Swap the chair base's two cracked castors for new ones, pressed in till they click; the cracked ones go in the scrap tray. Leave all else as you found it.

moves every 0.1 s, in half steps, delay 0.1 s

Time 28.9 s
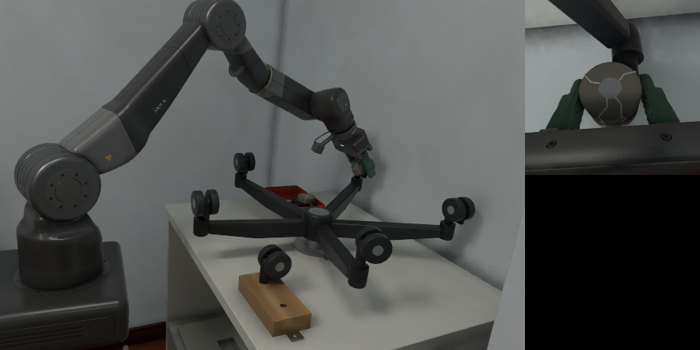C517 R578583543554580525458500591051e475495487

R499498496500500500490
R499498496500500500490
R499498496499502499490
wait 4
R499490496
R499482496
R499472496
R497462497
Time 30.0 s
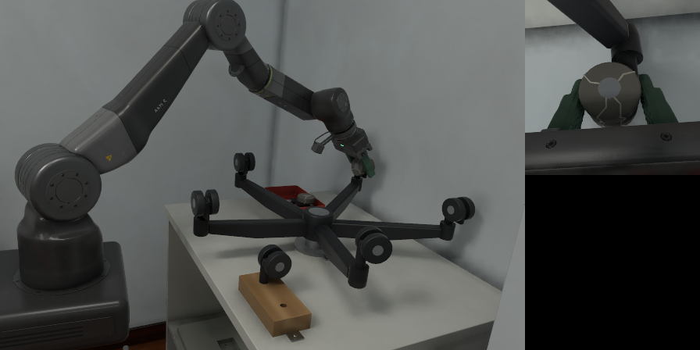C517 R578583543554580525458500591050e474494487

R500470497500500500500
R500472497
R497480497
hold
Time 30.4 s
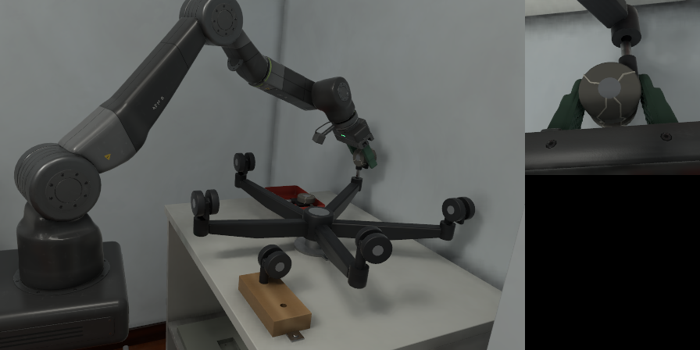C517 R578576542554580525458500591050e473492486

hold
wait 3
R499496496
hold
hold
